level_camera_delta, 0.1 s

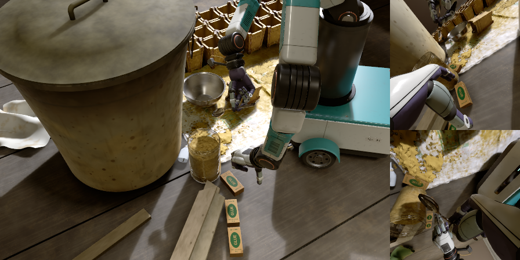R 96 968 1022, -23 28 -93, 59 80 10, 0, tips 15 41 121, 24 53 121, 6 55 122, -8 29 64, -17 31 56. L 127 1087 840, 0 100 0, 61 0 -80, 93, tips 15 10 122, 24 -103 119, 7 -105 122, -9 -31 78, -18 -32 70. Camera 1204, -3 72 69, 100 4 0

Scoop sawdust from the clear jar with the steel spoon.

R506520511509511504500t501512495i499494497m500495498r500500499l500500501 L499500500t500500500i500499500m500500500r500500499l500500500
